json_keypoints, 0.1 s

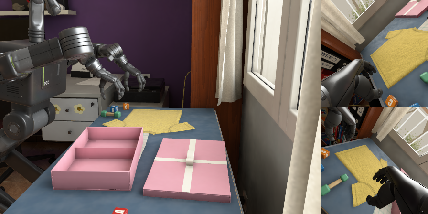R 352 76 147, 0 0 -100, 95 31 0, 51, tips 15 16 124, 21 81 126, 4 82 125, -12 83 122, -27 85 109. L 386 308 135, 0 0 -100, -100 4 0, 51, tips 15 -16 124, 21 -81 126, 4 -82 125, -12 -83 122, -27 -85 109. Base. Camera 853 -1152 469, -21 94 -28, 98 21 -1
{"right": {"points": [351.8, 75.6, 267.5, 318.4, 64.6, 147.4, 385.7, 86.8, 147.5], "thumb": [15.1, 15.8, 124.5], "index": [21.0, 81.2, 125.6], "middle": [4.1, 82.1, 125.3], "ring": [-12.4, 83.0, 121.7], "little": [-27.3, 84.6, 109.0]}, "left": {"points": [385.5, 308.1, 254.5, 350.2, 309.6, 134.5, 420.9, 306.4, 134.5], "thumb": [15.3, -15.9, 124.4], "index": [21.0, -81.2, 125.6], "middle": [4.1, -82.0, 125.2], "ring": [-12.4, -83.3, 121.6], "little": [-27.2, -84.5, 109.1]}, "base": [0.0, 0.0, 0.000]}

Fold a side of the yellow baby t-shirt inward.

{"right": {"points": [344.7, 75.5, 257.4, 308.7, 62.2, 137.5, 380.3, 87.9, 137.3], "thumb": [15.0, 10.9, 124.6], "index": [20.9, 81.9, 125.5], "middle": [4.1, 82.8, 125.4], "ring": [-12.4, 82.8, 121.7]}, "left": {"points": [390.1, 301.6, 247.2, 352.2, 303.1, 127.2, 427.6, 299.2, 127.1], "thumb": [15.2, -11.3, 124.6], "index": [20.9, -81.9, 125.5], "middle": [4.1, -82.4, 125.4], "ring": [-12.5, -83.3, 121.6], "little": [-27.2, -84.6, 109.1]}}
